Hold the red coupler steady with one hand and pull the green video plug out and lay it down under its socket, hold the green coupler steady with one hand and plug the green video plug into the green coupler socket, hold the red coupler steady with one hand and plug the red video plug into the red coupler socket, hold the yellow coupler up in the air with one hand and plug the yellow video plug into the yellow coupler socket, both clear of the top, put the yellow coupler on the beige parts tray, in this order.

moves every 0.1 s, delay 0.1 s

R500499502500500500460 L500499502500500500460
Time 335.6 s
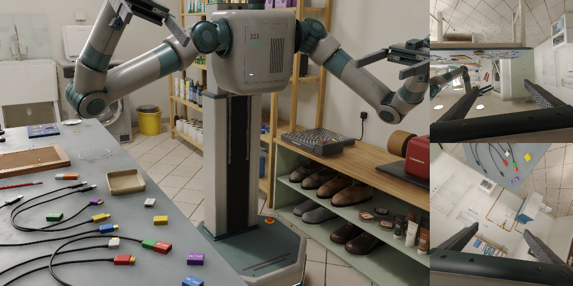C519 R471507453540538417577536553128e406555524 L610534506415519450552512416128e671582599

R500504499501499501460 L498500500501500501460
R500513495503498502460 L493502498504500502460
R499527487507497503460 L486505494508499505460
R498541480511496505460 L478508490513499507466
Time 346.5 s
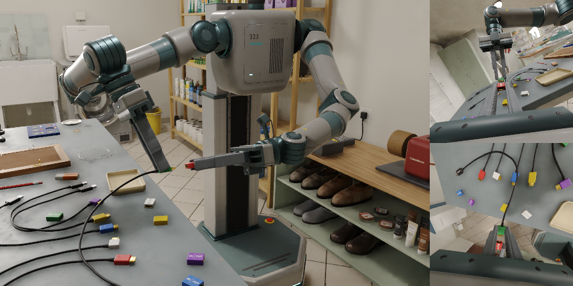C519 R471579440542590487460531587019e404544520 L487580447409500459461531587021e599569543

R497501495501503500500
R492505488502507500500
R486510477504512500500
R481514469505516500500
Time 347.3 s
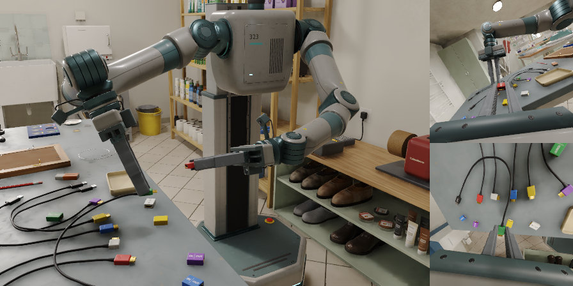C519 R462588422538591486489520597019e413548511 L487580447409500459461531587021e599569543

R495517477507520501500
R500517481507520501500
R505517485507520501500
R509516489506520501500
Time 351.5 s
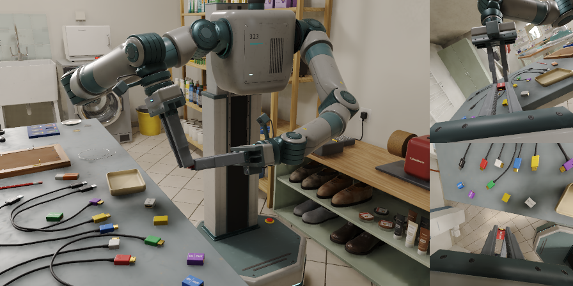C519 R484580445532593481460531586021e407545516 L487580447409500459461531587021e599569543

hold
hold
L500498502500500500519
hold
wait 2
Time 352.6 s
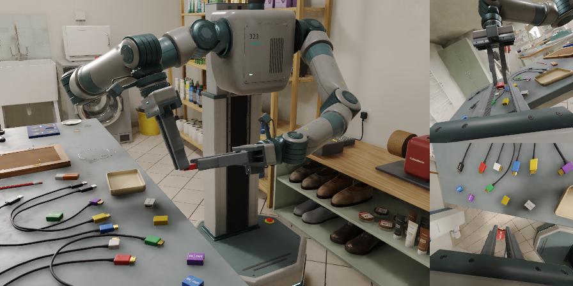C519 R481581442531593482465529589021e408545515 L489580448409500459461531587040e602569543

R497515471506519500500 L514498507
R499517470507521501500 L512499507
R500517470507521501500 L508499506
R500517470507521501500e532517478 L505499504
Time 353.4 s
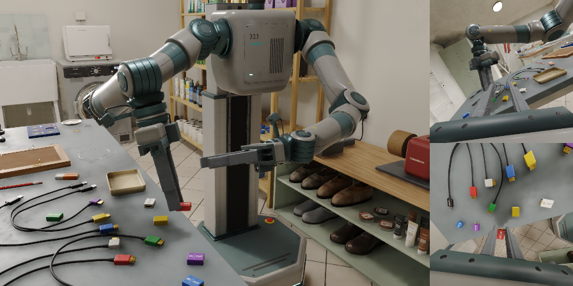C519 R480595419523597488514509599021e429555500 L494580450409500459461531587040e608570544

R500517469506521501500
R500518472506520501500
R500518477505517501500
R500517484503512501500
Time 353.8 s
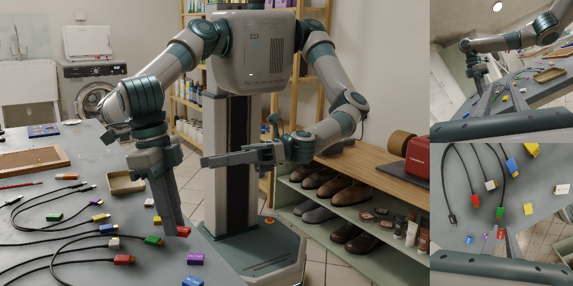C519 R480602408520598491538501593021e441556493 L494580450409500459461531587040e608570544

R499513492
R499508498499503500513
R500503501499501500500
hold
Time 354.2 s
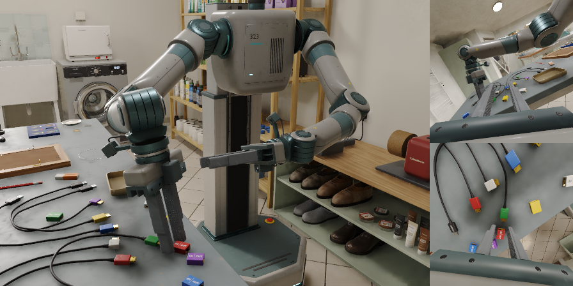C519 R480606406519598491543500590034e443556492 L493580450409500459461531587040e608570544

hold
hold
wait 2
R499492502 L499498503
R496484503500499500506 L496498505
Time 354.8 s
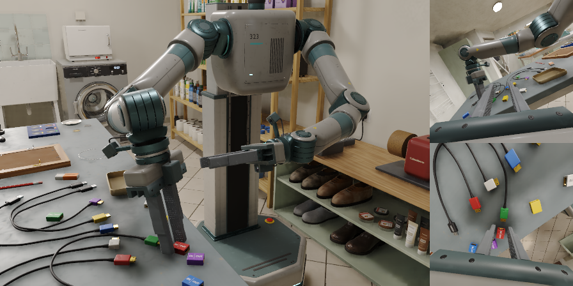C519 R480606406519598491543500590034e443556492 L493580450409500459461531587040e608570544

R485473507500498500500 L493498508
R472467513500496500500 L491499510
R458467519500494500500e472486510 L489499512
R450471523501493500500e468486514 L489498512
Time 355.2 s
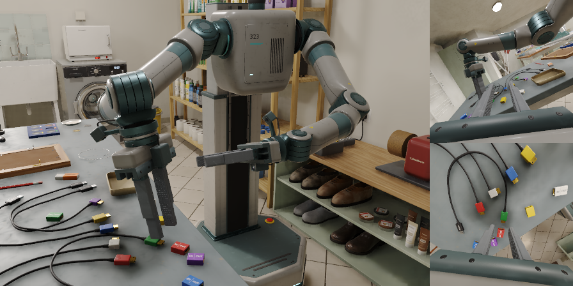C519 R471595409519598491539501592040e435552495 L490580453409500459461531587040e608571545

R445476524501492500500e465485518 L491498509
R444481524500492500500e464485520 L495499506499499500500
R442486525500492500500e465486522 L498499504
R442490526500492500500e466486524
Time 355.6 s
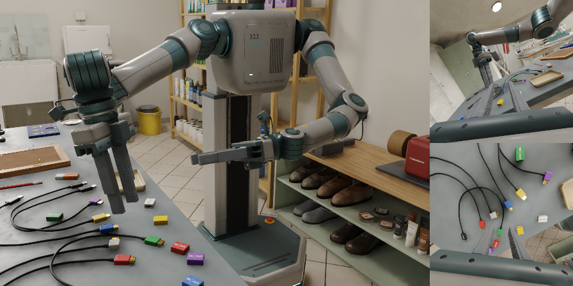C519 R450588418520598493530501596040e421546503 L488580455409500458460531586040e607572545

R441495526501492500500e467482525 L500498502500500500500
R441500526501491500500e469481525
R441505526501491500500e472483526
R442509526500492500500e474483524
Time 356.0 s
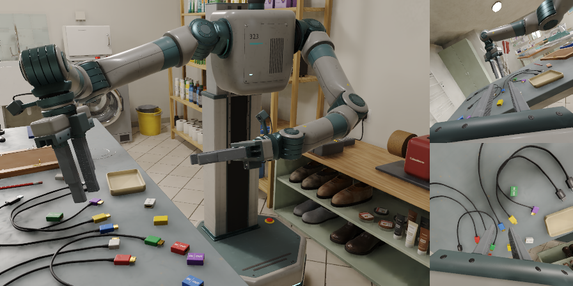C519 R429588427521598496519500598040e408539513 L487580455409500458460531586040e607572545

R443514525500492500500e478485523
R446518524500493501500e482486519
R457518520500494501500e489493512
R470514515500496501500e494498508
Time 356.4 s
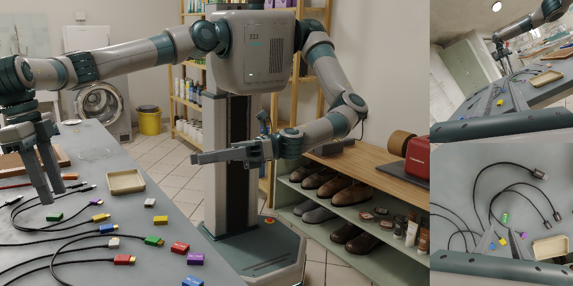C519 R409595434521598498510500600040e401533521 L487580455409500458460531586040e607571545

R485508510e498502503
R494503506e500502499
Re501501498
hold
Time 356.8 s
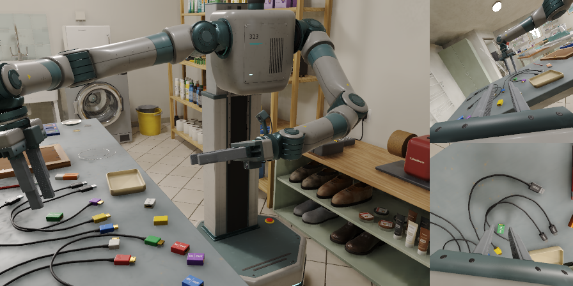C519 R405597436521598498508500600040e400533522 L488580455409500458460531586040e607572545

hold
R502505502
R503512502
R503518502
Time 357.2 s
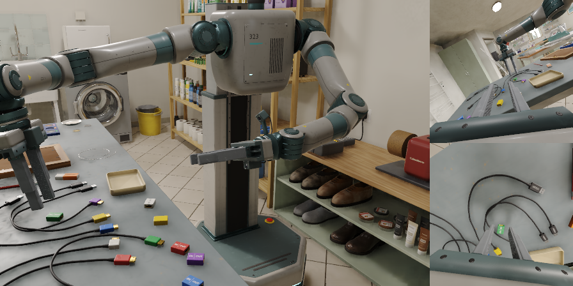C519 R405599436521598498508500600040e400534522 L487580455409500458460531586040e607572545

R503518502
R502515503
R502511503
hold
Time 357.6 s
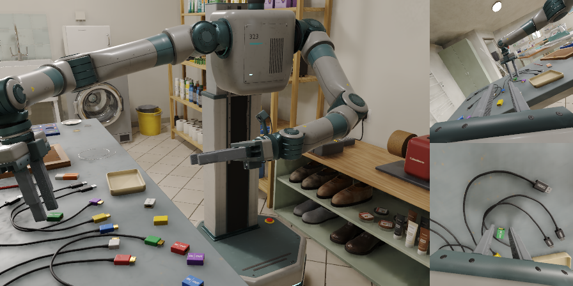C519 R406606436521598498508500600040e400537522 L487580455409500458460531586040e607572545

R501501502
hold
R501499502500499500460
hold
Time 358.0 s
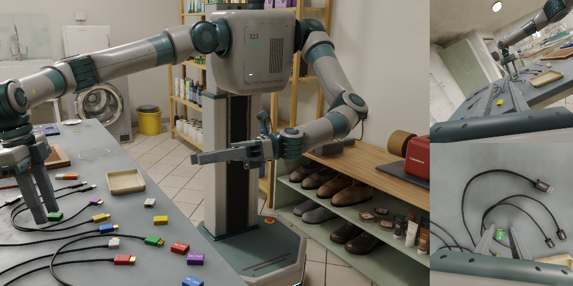C519 R406606436521598498508500600032e401537522 L487580455409500458460531586040e607572545

R500498502500500500500
R500498503
hold
hold
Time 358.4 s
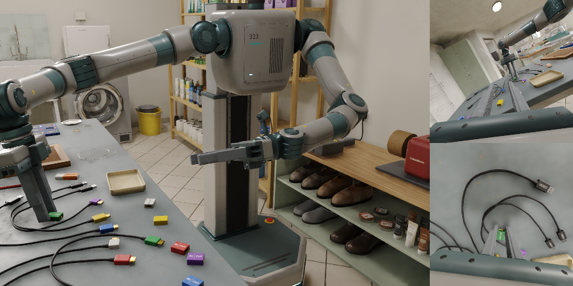C519 R406606436521598499508500600021e401537522 L487580455409500458460531586040e607572545

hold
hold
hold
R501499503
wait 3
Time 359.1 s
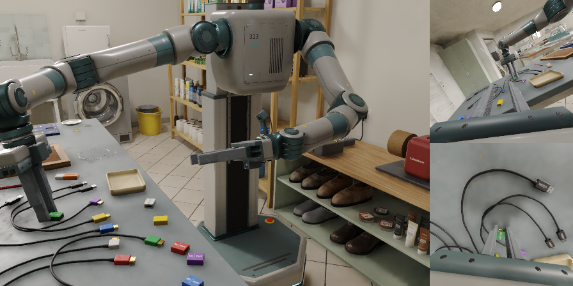C519 R406606436521598499508500600021e400537522 L487580455409500458460531586040e607572545

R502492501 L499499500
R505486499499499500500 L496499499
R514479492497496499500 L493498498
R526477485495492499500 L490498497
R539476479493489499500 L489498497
